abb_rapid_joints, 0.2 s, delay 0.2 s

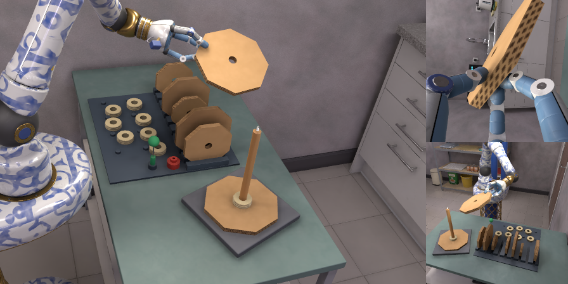R joints -22 27 27 113 -99 83 -25, 570 162 406, 83 -52 -19, 2 38 -93, 9, tips 0 -20 147, 6 6 144, -8 6 144. Torso joints 580. Base. Camera 43 -947 1091, 37 68 -63, 91 -39 11
MoveAbsJ [-22.4,27.4,26.5,112.8,-98.9,82.7,-24.6], vmax, fine, tool0;
g_MoveTo 9.3;
Set_thumb [0.0,-19.8,146.7];
Set_index [6.0,5.7,143.9];
Set_middle [-8.3,5.5,143.6];
Set_torso [579.9];
Set_base [0.0,0.0,0.0];

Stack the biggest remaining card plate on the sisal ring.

MoveAbsJ [-17.7,25.0,18.3,129.2,-113.9,84.3,-20.5], vmax, fine, tool0;
g_MoveTo 0.5;
Set_thumb [0.0,-0.2,136.7];
Set_index [3.1,-9.2,138.0];
Set_middle [-7.1,-7.4,139.5];
Set_base [0.0,-0.1,0.0];
